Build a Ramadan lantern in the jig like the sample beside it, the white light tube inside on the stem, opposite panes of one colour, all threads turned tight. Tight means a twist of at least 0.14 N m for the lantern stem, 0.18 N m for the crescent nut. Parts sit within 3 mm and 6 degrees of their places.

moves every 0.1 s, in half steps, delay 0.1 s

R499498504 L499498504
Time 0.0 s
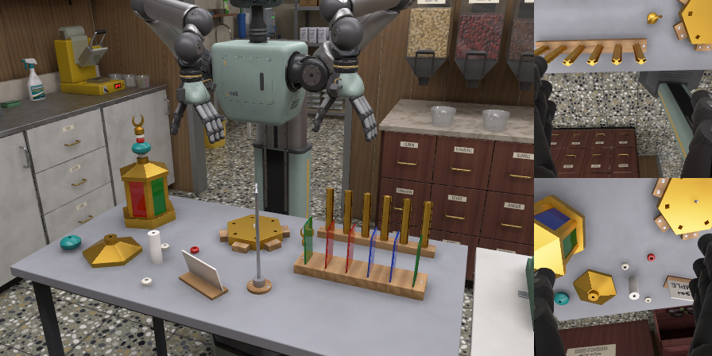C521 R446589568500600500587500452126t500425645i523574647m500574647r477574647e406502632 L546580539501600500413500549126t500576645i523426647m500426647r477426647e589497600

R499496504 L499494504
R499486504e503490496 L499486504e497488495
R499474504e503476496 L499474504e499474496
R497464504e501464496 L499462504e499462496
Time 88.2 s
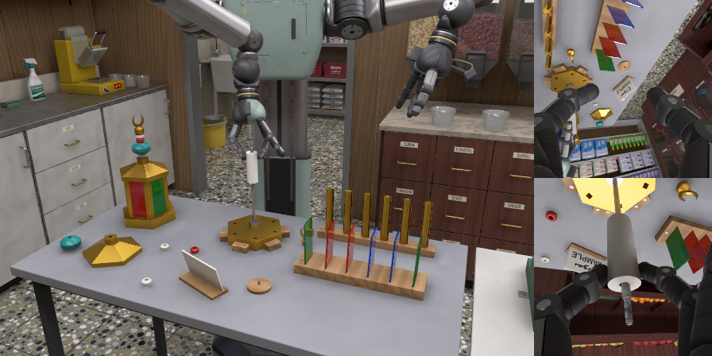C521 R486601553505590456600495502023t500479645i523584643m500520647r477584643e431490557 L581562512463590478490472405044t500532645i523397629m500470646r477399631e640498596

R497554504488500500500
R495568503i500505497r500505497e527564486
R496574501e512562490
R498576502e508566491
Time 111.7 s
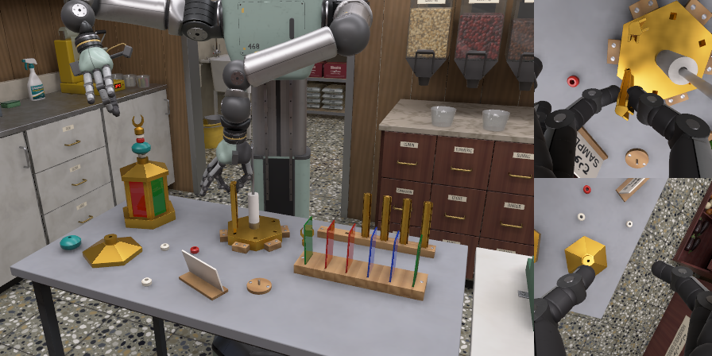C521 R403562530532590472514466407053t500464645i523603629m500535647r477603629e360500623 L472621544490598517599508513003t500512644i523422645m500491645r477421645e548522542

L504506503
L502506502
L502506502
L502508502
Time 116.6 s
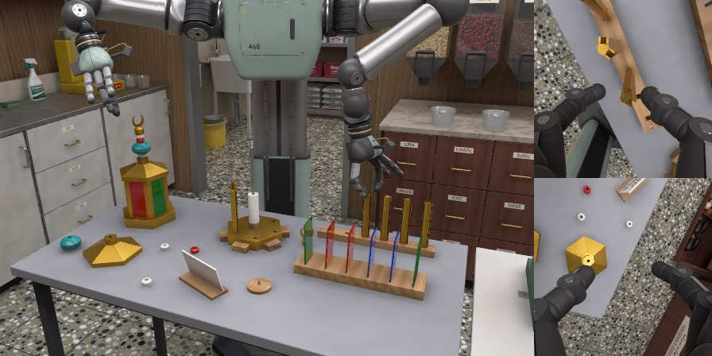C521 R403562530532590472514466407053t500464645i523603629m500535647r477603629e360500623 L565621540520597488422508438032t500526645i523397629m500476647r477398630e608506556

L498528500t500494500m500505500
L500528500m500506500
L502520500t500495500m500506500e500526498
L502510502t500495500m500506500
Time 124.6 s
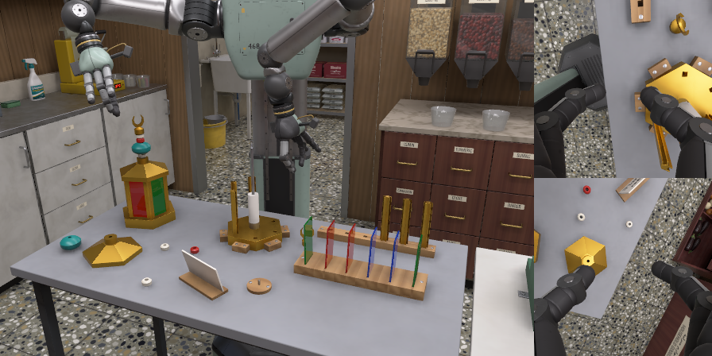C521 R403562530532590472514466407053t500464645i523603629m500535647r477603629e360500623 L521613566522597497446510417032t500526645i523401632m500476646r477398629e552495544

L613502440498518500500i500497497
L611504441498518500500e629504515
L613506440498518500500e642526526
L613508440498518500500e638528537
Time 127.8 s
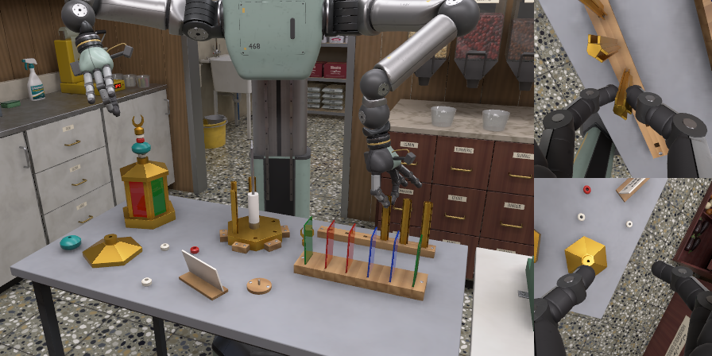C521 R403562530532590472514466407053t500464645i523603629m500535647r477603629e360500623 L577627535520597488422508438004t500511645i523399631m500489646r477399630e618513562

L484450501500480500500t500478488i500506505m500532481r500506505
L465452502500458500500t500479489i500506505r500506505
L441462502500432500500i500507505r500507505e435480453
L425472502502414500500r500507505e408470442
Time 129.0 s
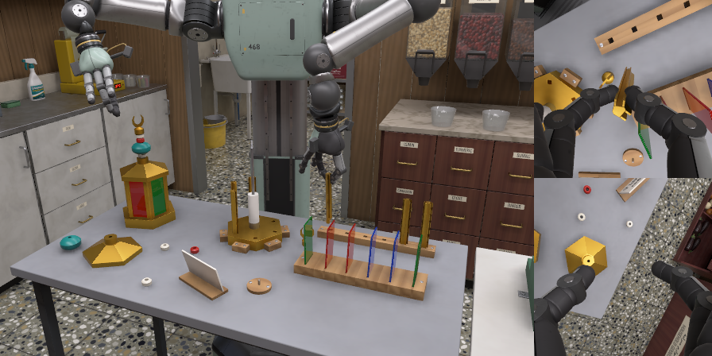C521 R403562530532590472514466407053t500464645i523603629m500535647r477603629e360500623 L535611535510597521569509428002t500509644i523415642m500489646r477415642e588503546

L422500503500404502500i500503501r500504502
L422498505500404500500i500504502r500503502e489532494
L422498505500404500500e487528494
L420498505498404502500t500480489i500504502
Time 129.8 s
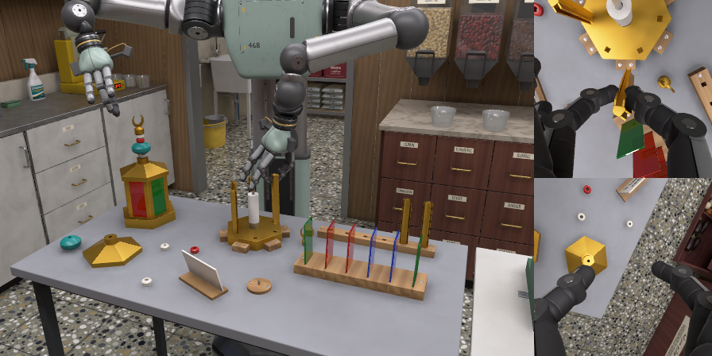C521 R403562530532590472514466407053t500464645i523603629m500535647r477603629e360499623 L499611536482598511581508559002t500509644i523421645m500489646r477422646e582518544

L438516506498420500500e456528495
L459528505500440502500e464534498
L479536503500466502500e477542502
L496536501
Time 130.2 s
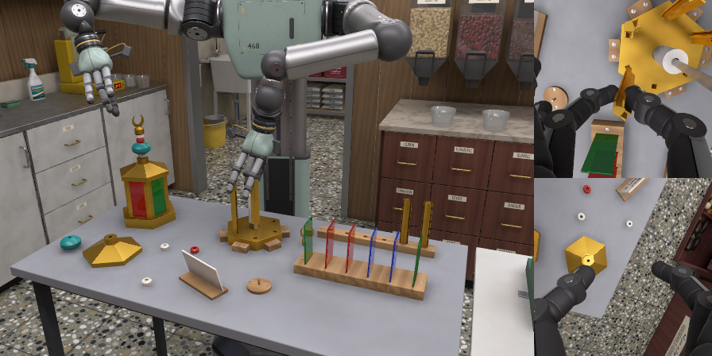C521 R402562530532590472513466407053t500464645i523603629m500535647r477603629e360500623 L486615536479598500540509591002t500509644i523421645m500489646r477422646e573525543

L504522501
hold
hold
L501498504
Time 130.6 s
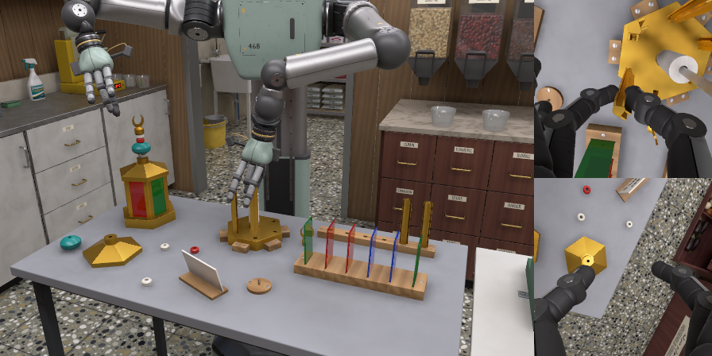C521 R403562530532590472514466407053t500464645i523603629m500535647r477603629e360500623 L486620536479598499538509592002t500509644i523421645m500489646r477422646e572530543

hold
hold
L504502503498502500500
L505504505496504499500
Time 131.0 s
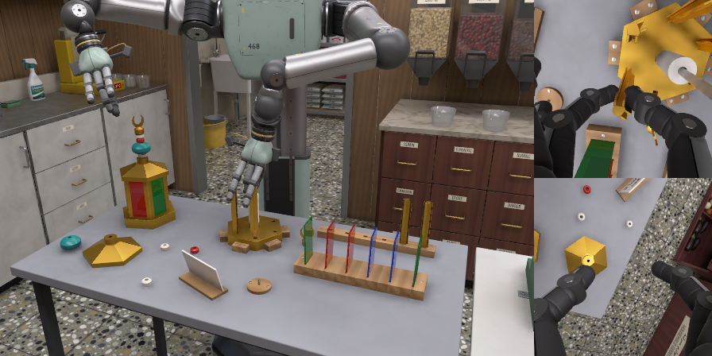C521 R402562530532590472513466407053t500464645i523603629m500535647r477603629e360500623 L486620536479598499538509592002t500509644i523421645m500489646r477422646e572530543

L503502507496502499500
hold
hold
hold
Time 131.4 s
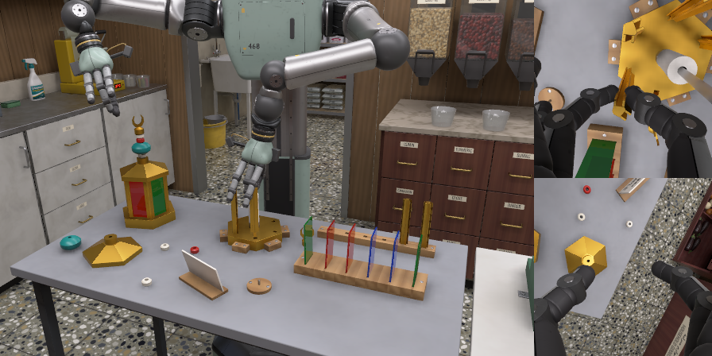C521 R403562530532590472514466407053t500464645i523603629m500535647r477603629e360500623 L486620537479598497539511591002t500509644i523421645m500489646r477422646e572530543

L504500501
L504502501500502500500
L504504501
L502506502
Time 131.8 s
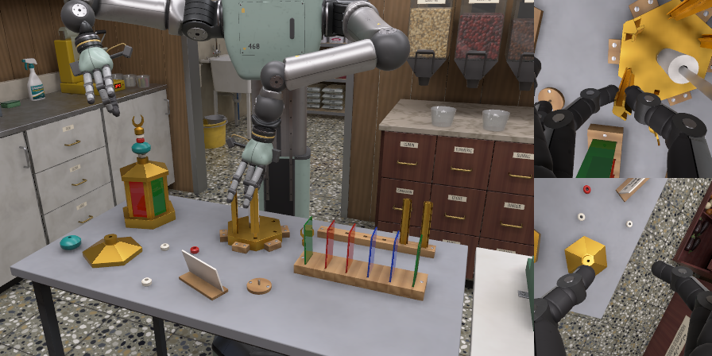C521 R403562530532590472513466407053t500464645i523603629m500535647r477603629e360500623 L486621536479598497540511591002t500509644i523421645m500489646r477422646e572530543

L502508502
L502508502
L502508502
L502508502
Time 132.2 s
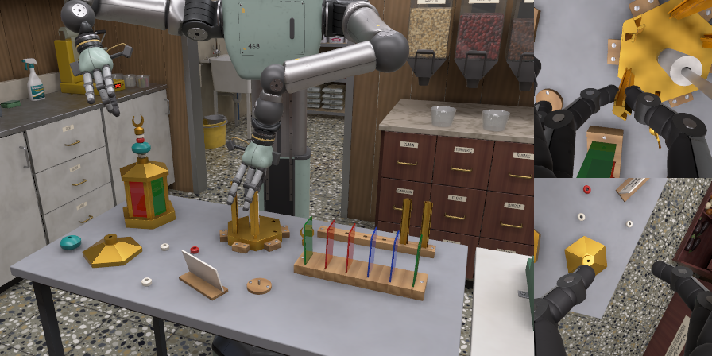C521 R403562530532590472514466407053t500464645i523603629m500535647r477603629e360500623 L486623536479598497540511591002t500509644i523421645m500489646r477422646e572532543

L504506503
L504506503498500500500
L502506502
L502502502
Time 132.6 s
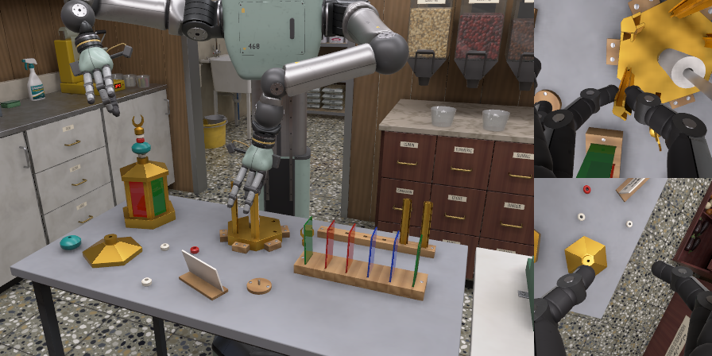C521 R403562530532590472514466407053t500464645i523603629m500535647r477603629e360500623 L486625537480598497540511591002t500509644i523421645m500489646r477422646e572533544

hold
Li500501500m500533480r500499499
hold
Lt500490496m500518492
Lt500499500i500499500m500501500r500500501
Lt500501500m500499500
Lr500501501
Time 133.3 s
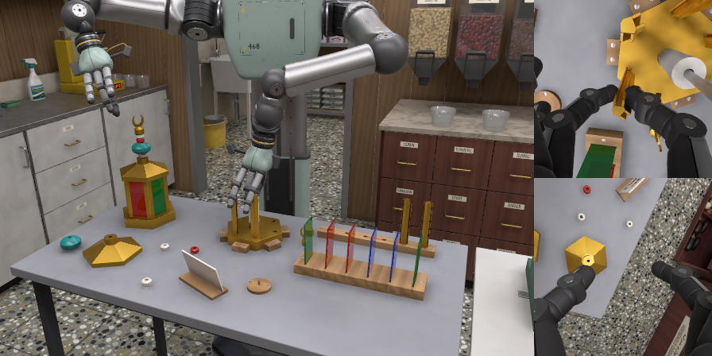C521 R403562530532590472514466407053t500464645i523603629m500535647r477603629e360500623 L486625537479598497540511591004t500510644i523422645m500488647r477421645e571533544

Lt500501499m500501499
Lm500500499
Lt500505500i500499499m500496500r500499499
Lt500511500i500488493m500491500r500487492
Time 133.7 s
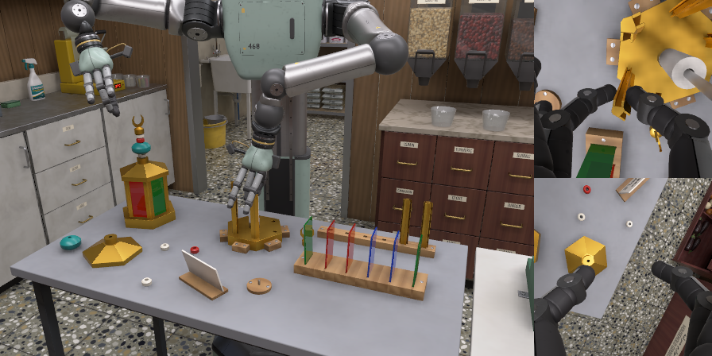C521 R403562530532590472514466407053t500464645i523603629m500535647r477603629e360500623 L486625537480598497540511591008t500512644i523421645m500486646r477422646e571533544

L502488502t500515500i500486492m500488500r500484490
L502468502t500511501i500486492m500493500
L510450500500514500500i500488491r500487491
L524440500502538500500t500502500i500490492r500490492
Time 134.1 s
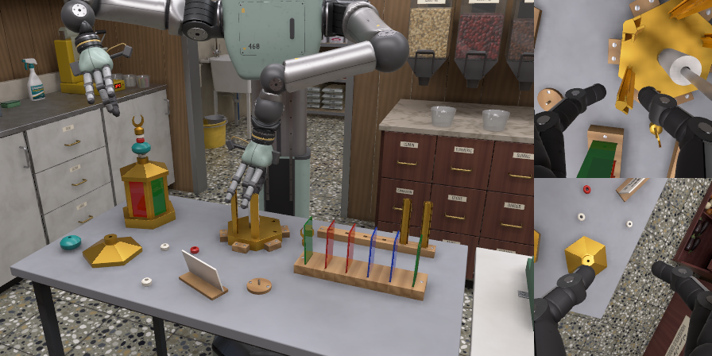C521 R403562530532590472514466407053t500464645i523603629m500535647r477603629e360500623 L486621537479598497541512590031t500525645i523406636m500476646r477407637e572532543

L543442497502562500500r500493494
L565458497502580500500e546450504
L584476496502588500500r500496496e546454506
L592490493502592500500i500499499r500496496e540464505
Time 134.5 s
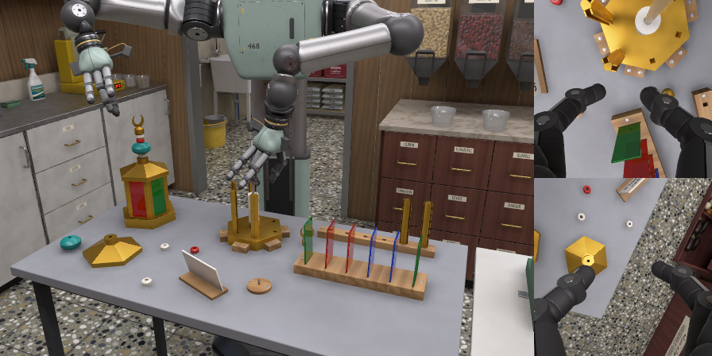C521 R403562530532590472514466407053t500464645i523603629m500535647r477603629e360499623 L500610536481598510584511553032t500525644i523398630m500476646r477402633e582520544

L594498493502594500500e532468505
L594498493500592500500
L594498493500592500500e513454506
L596500496500594498500r500496496e501446504
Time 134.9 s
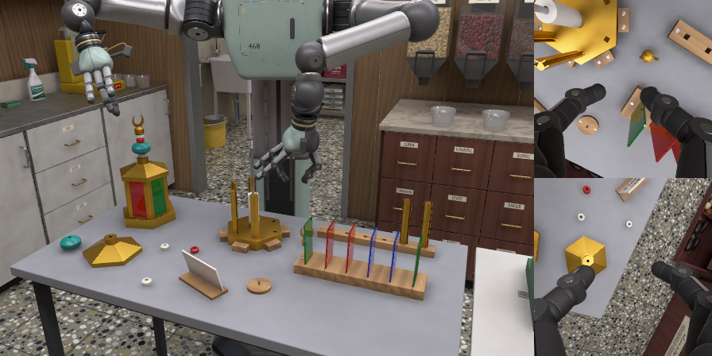C521 R403562530532590472514466407053t500464645i523603629m500535647r477603629e360500623 L518610534490598519599511495032t500526644i523398629m500476646r477402633e588514545

L596498494500594498500e503452505
L594498495500592498500e505460507
L596500496500594498500r500493494
L596500496500594498500
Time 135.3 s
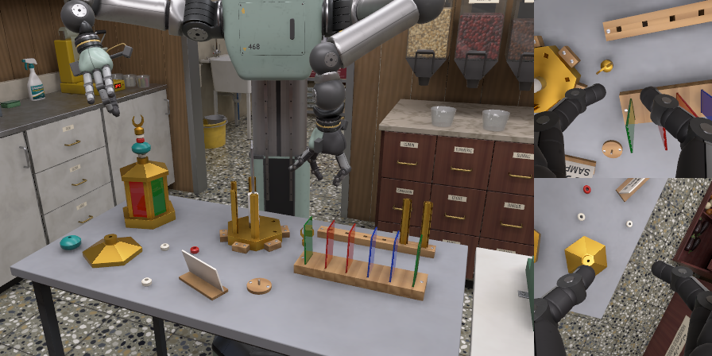C521 R402562530532590472513466407053t500464645i523603629m500535647r477603629e360500623 L539610533506598521573510432032t500526644i523398629m500476646r477402633e591504547

L596502496498592498500r500496496
L596506498498592498500r500499499
L595512500498592498500
L596514498498594498500r500497497
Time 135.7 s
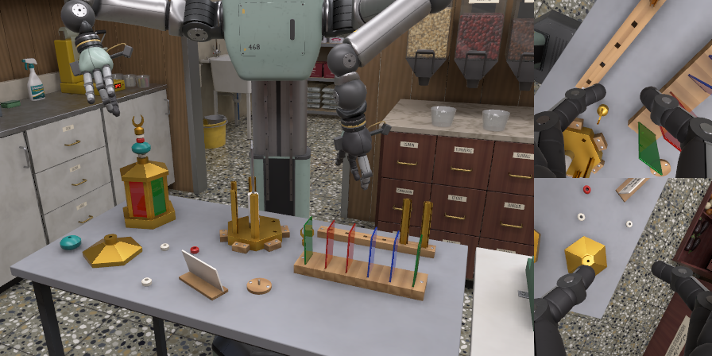C521 R403562530532590472514466407053t500464645i523603629m500535647r477603629e360500623 L559611532520597511512509401032t500526644i523398629m500476646r477399631e597498551

L594516497498594498500r500497498e571518536
L594520497498592498500e591542550
L591522499498586498500r500499499e595542562
L575518498498574500500e581534564
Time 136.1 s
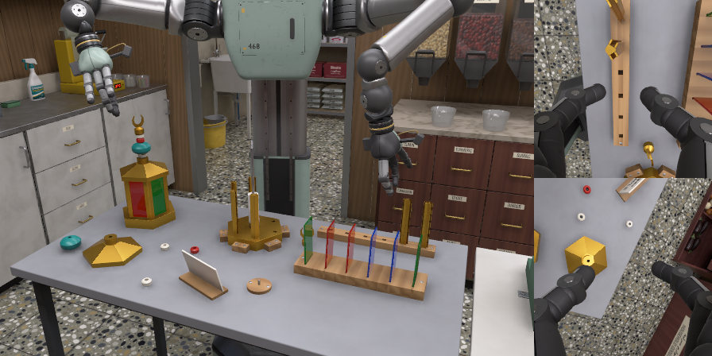C521 R402562530532590472513466407053t500464645i523603629m500535647r477603629e360500623 L580615530523597495446509416032t500526644i523398629m500476646r477398629e613501560

L553520501498552500500e560538553
L526524500498526500500e534542530
L508522499500510500500e507530505
Le498512498
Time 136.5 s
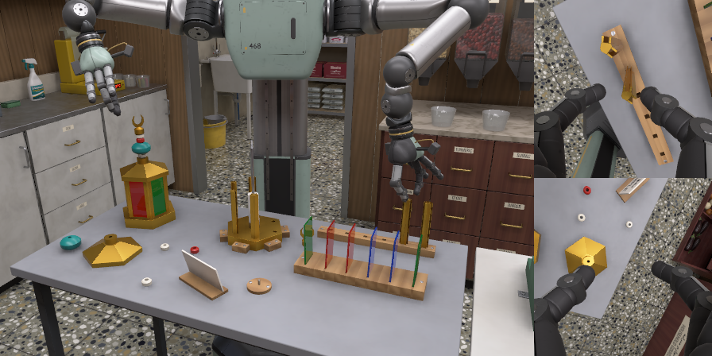C521 R403561530532590472514466407053t500464645i523603629m500535647r477603629e360500623 L589620530520597488423508437032t500526644i523398629m500476646r477397629e627509571

hold
hold
hold
hold
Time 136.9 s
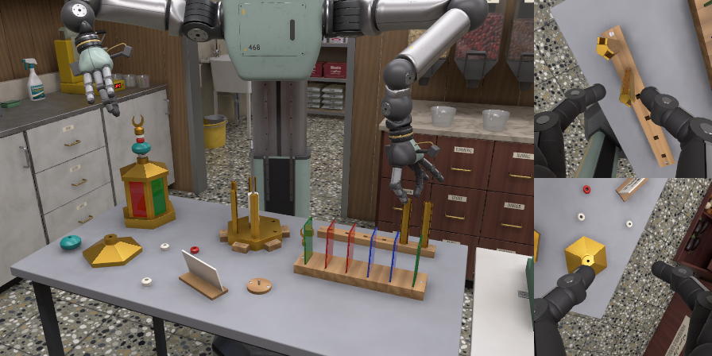C521 R403562529532590472514466407053t500464645i523603629m500535647r477603629e360500623 L589621530520597488422508438032t500526644i523398629m500476646r477397629e627511571

hold
L500500502
hold
hold
